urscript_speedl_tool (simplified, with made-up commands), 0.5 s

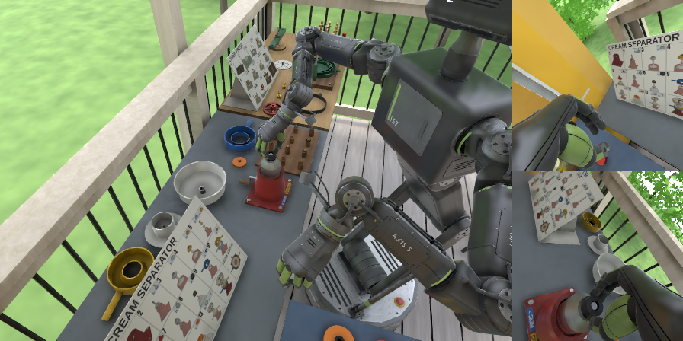R 47 752 810, 1 100 -1, -91 0 -41, 25, tips 12 28 124, 24 68 125, 6 68 125, -10 43 56, -22 42 51. L 77 641 311, -4 100 -3, 79 5 61, 17, tips 15 -31 124, 24 -63 125, 6 -63 125, -10 -40 66, -21 -39 60. Base. Camera 964, -1 72 69, 100 1 0

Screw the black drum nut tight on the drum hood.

right: speedl(in_tool([0.001, -0.001, 0.001, 0.00, 0.01, 0.30]), a=5)
right: rq_move(232)
right: set_thumb([0.001, 0.002, -0.002])
right: set_index([0.000, 0.000, 0.000])
right: set_middle([0.000, 0.000, 0.000])
right: set_ring([0.000, 0.000, 0.000])
right: set_little([0.000, 0.000, 0.000])
left: speedl(in_tool([-0.001, -0.001, 0.000, 0.00, 0.00, 0.00]), a=5)
left: rq_move(209)
left: set_thumb([0.000, 0.000, 0.000])
left: set_index([0.000, 0.000, 0.000])
left: set_middle([0.000, 0.000, 0.000])
left: set_ring([0.000, 0.000, 0.000])
left: set_little([0.000, 0.000, 0.000])
set_base([0.000, 0.000, 0.000])
